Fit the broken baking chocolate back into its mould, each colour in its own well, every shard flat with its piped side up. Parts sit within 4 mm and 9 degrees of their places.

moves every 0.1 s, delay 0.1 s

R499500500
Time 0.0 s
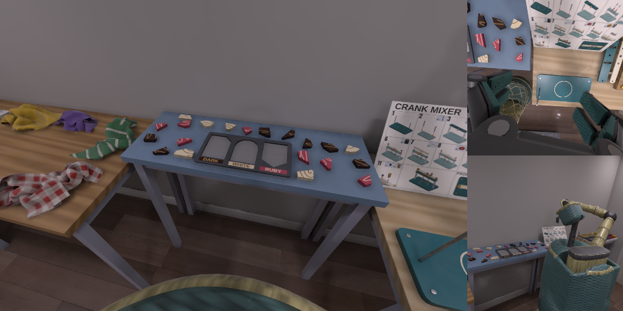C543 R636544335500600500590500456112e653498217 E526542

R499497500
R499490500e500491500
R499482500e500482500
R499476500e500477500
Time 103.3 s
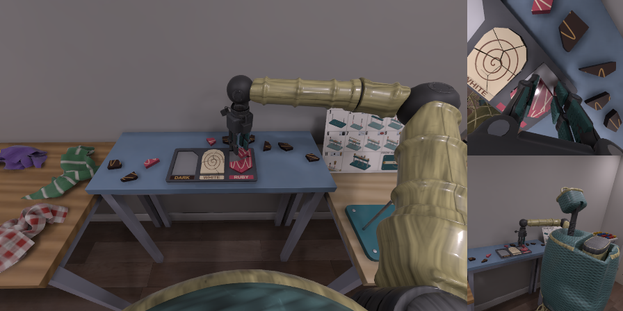C544 R503626396500600500589500545033e619563361 E484544

R488506502500531500500e490499506
R493506501500518501500e495501503
R498504500500507501500e498503501
hold
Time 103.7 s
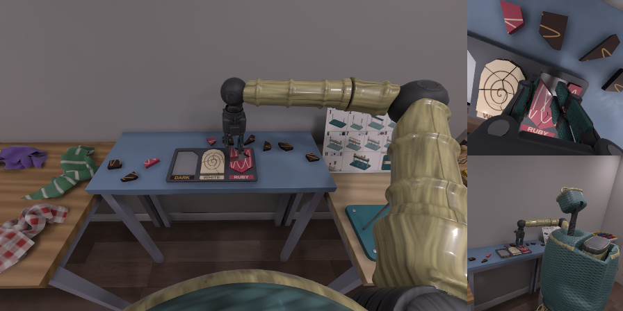C544 R499629396499600500600501507033e614563363 E484544

hold
R500499500
hold
hold
hold
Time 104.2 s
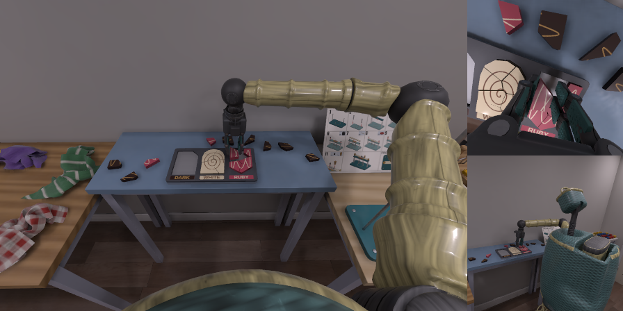C544 R499629396499600500600501507033e615563363 E484544

R499500500
R499501500
R499503500
R500504500
R500504499
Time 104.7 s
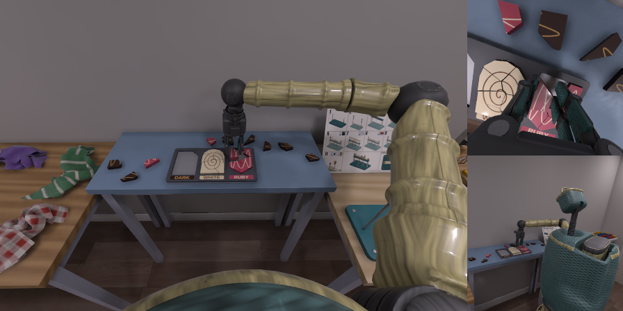C544 R499630397499600500600501507033e615564363 E484544

R500504499
R499504500
R499504500
R499503499
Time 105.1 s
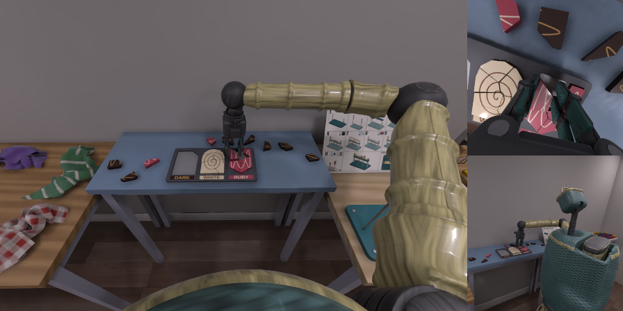C544 R499632396499600500600501507033e614564363 E484544

R499502498
R499502498
R499502498
R499501498
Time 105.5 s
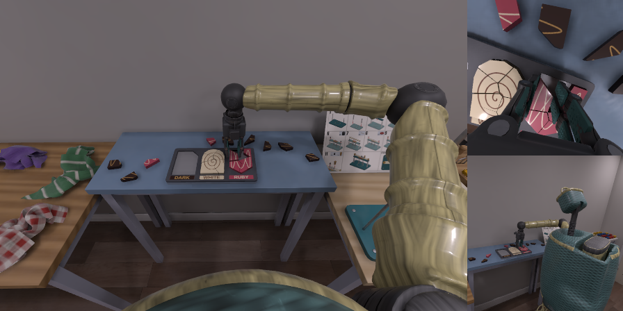C544 R499633396499600500600501507033e614564364 E484544

hold
R499500499
hold
hold
R500500500500501500510
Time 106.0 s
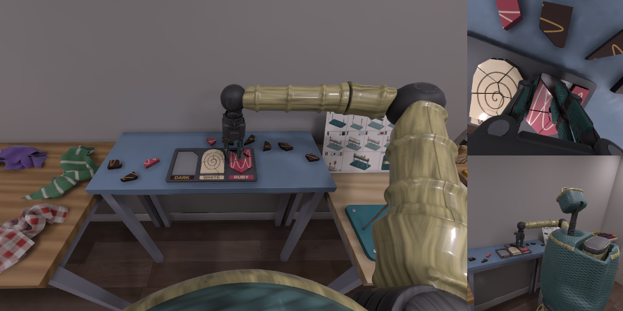C544 R498633395499600500600501507033e614565364 E484544

R500500500500501500506
hold
hold
hold
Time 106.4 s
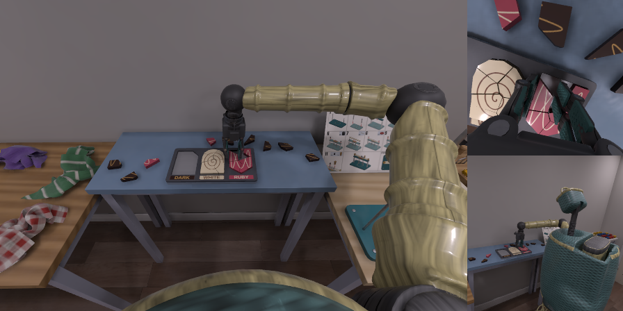C544 R498633396499600500600501506039e614565364 E484544

hold
R499491499
R498483499500500500506e499496500
R493483499500501500500
R485489499500504500500
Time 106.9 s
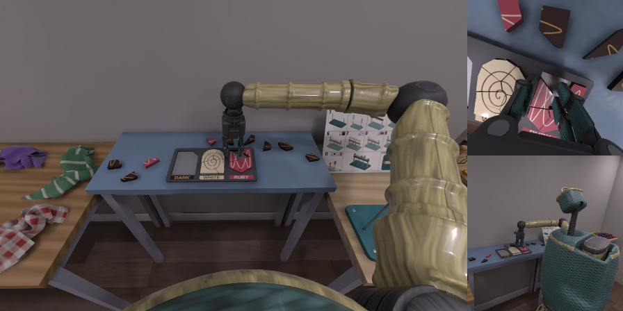C544 R498630395499600500600501506044e614564363 E484544

R467494498500510499500
R449497496500515499500e455494521
R438499495500517500500e445497523
R434500495500519500500e439497522
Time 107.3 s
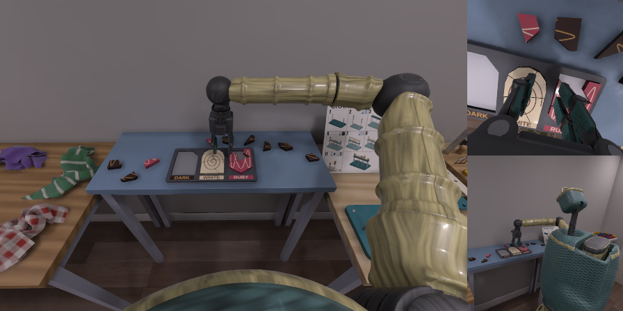C544 R485627395500600500600500492045e602560369 E484544

R434499495500519500500e439494518
R435500494500519500500e440495514
R435500495501519501500e438496511
R434499496501519501500e438498508
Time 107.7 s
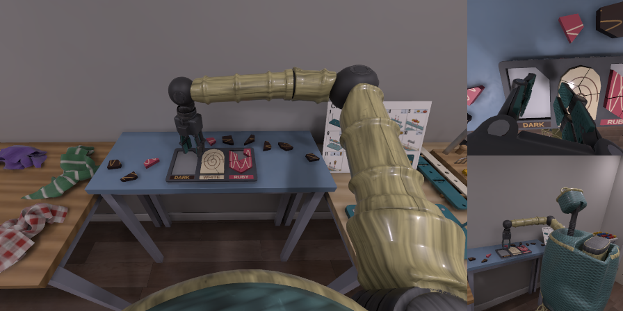C544 R460627393501600499595499468045e575558377 E484544

R434500495500519501500e437500505
R437502495500519500500e438502502
R447506496501516500500e448502499
R458509497501512501500e460504498
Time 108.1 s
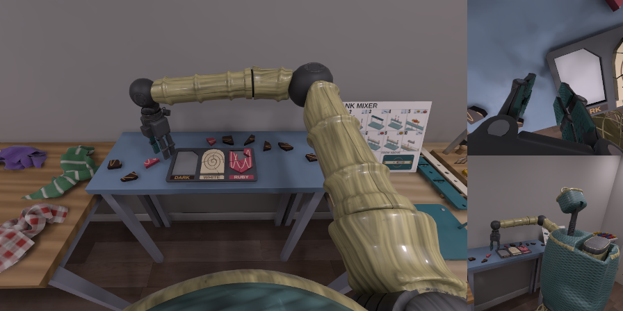C544 R428627390501600499579499439045e547558380 E484544

R476508498501507501500
R492505500
hold
R501501501500500501500
